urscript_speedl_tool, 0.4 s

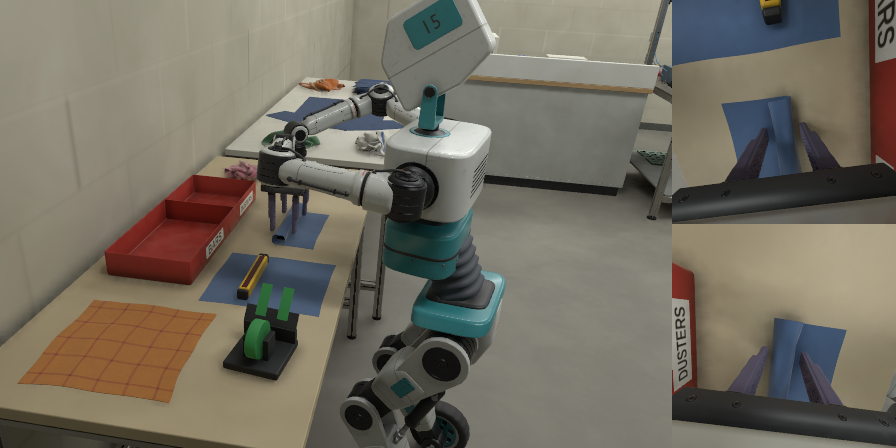R -98 740 1702, 0 100 0, 99 0 -17, 56. L -122 740 1564, 0 100 0, -99 0 17, 55. Base. Camera 770, 2 42 91, 100 -5 0

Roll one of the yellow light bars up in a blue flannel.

speedl(in_tool([0.000, -0.001, 0.009, 0.00, 0.00, 0.00]), a=5) # right
rq_move(144) # right
speedl(in_tool([0.000, -0.001, 0.010, 0.00, 0.00, 0.00]), a=5) # left
rq_move(145) # left
set_base([0.000, 0.000, 0.000])
